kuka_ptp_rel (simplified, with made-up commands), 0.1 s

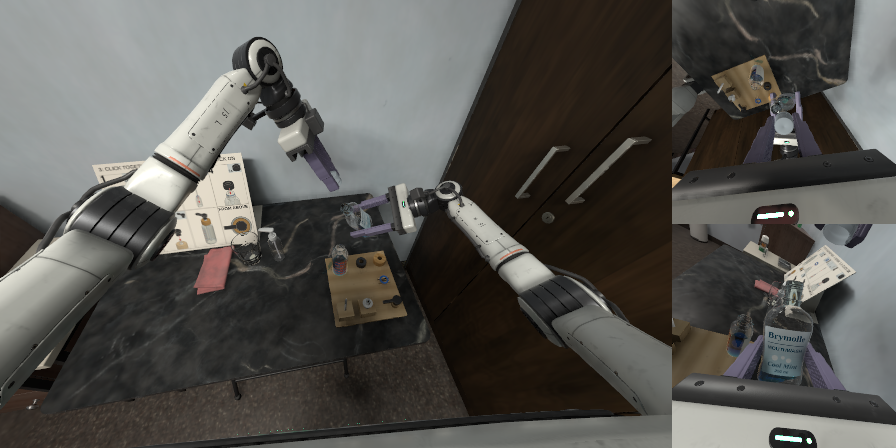R joints 43 24 -33 57 -81 70 -102, 596 -90 859, 16 87 -47, 95 0 32, 70. L joints 74 3 -43 58 -111 97 128, 585 -27 1023, 2 -45 -89, 99 -8 6, 33. Torso joints 381. Base. Head -4 48. Camera 149 -5 1349, 67 -4 -74, -7 -100 0

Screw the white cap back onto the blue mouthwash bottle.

R: PTP_REL {A1 0.05, A2 -0.47, A3 1.04, A4 0.10, A5 -0.64, A6 1.21, A7 4.09}
R: GRIP(63.4)
L: GRIP(27.6)
